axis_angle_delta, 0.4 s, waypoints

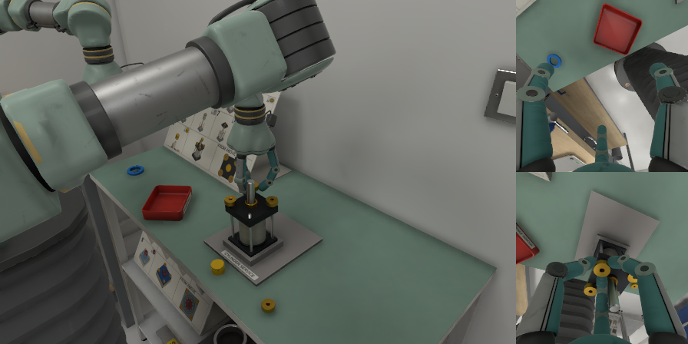R 542 -71 138, 0 0 -100, -22 -98 0, 21, tips 0 -19 147, 16 9 146, -16 9 146. L 411 254 223, 0 0 -100, 0 -100 0, 142, tips 0 82 147, 71 -41 147, -71 -41 147. Base. Camera 81 -571 566, 60 63 -50, 71 -70 -3

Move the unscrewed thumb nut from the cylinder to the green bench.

right position: 0.1 -0.3 5.2; rotation: 0.05 0.01 -1.00 6.2; gripper: 0.6; thumb: 0.0 0.6 -0.2; index: -0.7 -0.4 -0.3; middle: 0.7 -0.4 -0.3
left position: 0.0 0.0 0.0; rotation: 0.98 0.13 0.15 0.1
base: 0.0 0.0 0.0
